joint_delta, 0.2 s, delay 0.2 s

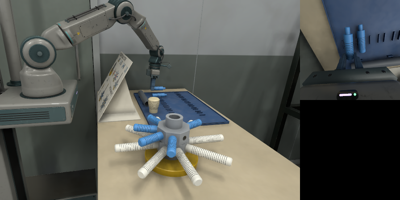R joints -17 58 19 74 -17 54 45, 596 300 55, -8 1 -100, -11 -99 0, 22. Torso joints 608. Base. Camera 271 -851 391, 25 91 -33, 97 -25 4

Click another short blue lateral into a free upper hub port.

R541427459555567499634478 B500500500
